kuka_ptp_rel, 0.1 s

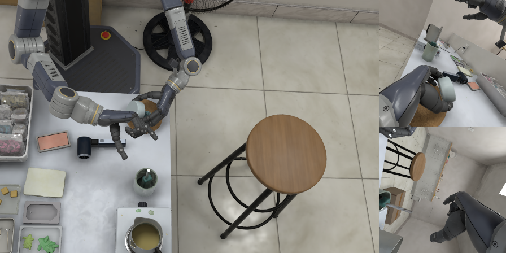R joints 63 30 -43 90 79 -55 -127, 607 -329 290, 94 -15 -31, 20 98 10, 59, tips 15 -4 124, 15 97 125, 6 43 74, -10 40 66, -22 39 60. L joints -18 35 -10 28 94 -59 -39, 465 -174 59, -52 -76 -39, -81 59 -6, 62, tips 16 -10 125, 21 -87 125, 4 -87 125, -12 -81 122, -28 -83 109. Torso joints 609. Camera 873 -707 1560, -15 38 -91, 72 68 16

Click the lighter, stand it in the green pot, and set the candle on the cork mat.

L: PTP_REL {A1 0.92, A2 -1.73, A3 -2.03, A4 6.32, A5 -4.12, A6 1.63, A7 4.70}
L: GRIP(47.1)
